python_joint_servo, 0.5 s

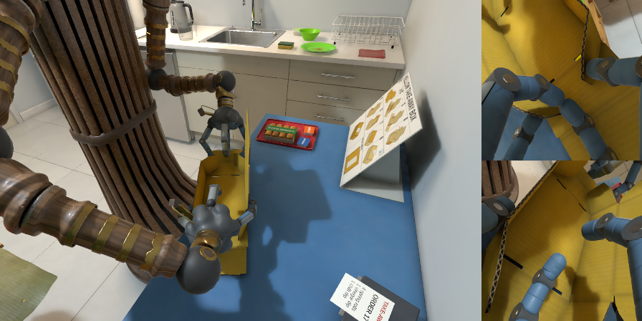R joints 66 64 -116 71 136 -80 -34, 531 -289 838, -31 84 -44, 93 38 6, 152, tips 0 -82 180, 45 0 179, 16 90 177, -6 0 171. L joints 7 -21 -21 125 30 -78 35, 440 -56 835, 28 -66 -70, -92 -39 0, 80, tips 0 50 175, 10 0 163, 0 -49 177, -11 0 163. Torso joints 423. Base. Camera 802 -721 1408, -33 71 -62, 92 39 -3
right.servo_j([1.151, 1.122, -2.030, 1.239, 2.380, -1.393, -0.587])
right.gripper.move(0.152)
right.move_thumb(0.000, -0.082, 0.180)
right.move_index(0.045, 0.000, 0.179)
right.move_middle(0.016, 0.090, 0.177)
right.move_ring(-0.006, 0.000, 0.171)
left.servo_j([0.117, -0.367, -0.358, 2.176, 0.521, -1.367, 0.605])
left.gripper.move(0.080)
left.move_thumb(0.000, 0.050, 0.175)
left.move_index(0.010, 0.000, 0.163)
left.move_middle(0.000, -0.049, 0.177)
left.move_ring(-0.011, 0.000, 0.163)
torso.move(0.423)
base.move(0.000, 0.000, 0.000)

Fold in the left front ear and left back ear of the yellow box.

right.servo_j([1.151, 1.121, -2.029, 1.240, 2.380, -1.393, -0.588])
right.gripper.move(0.148)
right.move_thumb(0.000, -0.092, 0.176)
right.move_index(0.046, 0.000, 0.179)
right.move_middle(0.025, 0.085, 0.175)
right.move_ring(-0.023, 0.000, 0.178)
left.servo_j([0.116, -0.365, -0.362, 2.172, 0.519, -1.363, 0.607])
left.gripper.move(0.073)
left.move_thumb(0.000, 0.045, 0.179)
left.move_index(0.046, 0.000, 0.178)
left.move_middle(0.000, -0.049, 0.180)
left.move_ring(-0.046, 0.000, 0.178)
